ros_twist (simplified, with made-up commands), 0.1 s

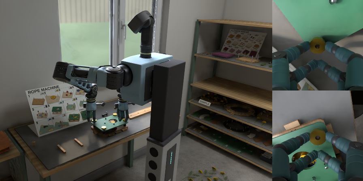R 248 -49 78, 0 0 -100, -86 51 0, 22, tips 18 -18 130, 19 20 131, -19 6 126, -19 -5 126. L 394 95 79, 0 0 -100, -72 69 0, 22, tips 19 19 130, 19 -19 131, -19 -5 126, -19 6 126. Base. Camera -686 1075 820, 56 -76 -34, -79 -61 4

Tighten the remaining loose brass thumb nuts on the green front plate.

right_twist: {linear: {x: 0.013, y: -0.010, z: -0.001}, angular: {x: 0.00, y: -0.01, z: -0.33}}
right_gripper: {position: 0.007}
right_thumb: {thumb_x: 0.000, thumb_y: 0.000, thumb_z: 0.000}
right_index: {index_x: 0.000, index_y: 0.000, index_z: 0.000}
right_middle: {middle_x: 0.000, middle_y: 0.000, middle_z: 0.000}
right_ring: {ring_x: 0.000, ring_y: 0.000, ring_z: 0.000}
left_twist: {linear: {x: 0.004, y: -0.008, z: 0.000}, angular: {x: 0.01, y: -0.06, z: -0.31}}
left_gripper: {position: 0.007}
left_thumb: {thumb_x: 0.000, thumb_y: 0.000, thumb_z: 0.000}
left_index: {index_x: 0.000, index_y: 0.000, index_z: 0.000}
left_middle: {middle_x: 0.000, middle_y: 0.000, middle_z: 0.000}
left_ring: {ring_x: 0.000, ring_y: 0.000, ring_z: 0.000}
cmd_vel: {linear: {x: 0.000, y: 0.000}, angular: {z: 0.00}}
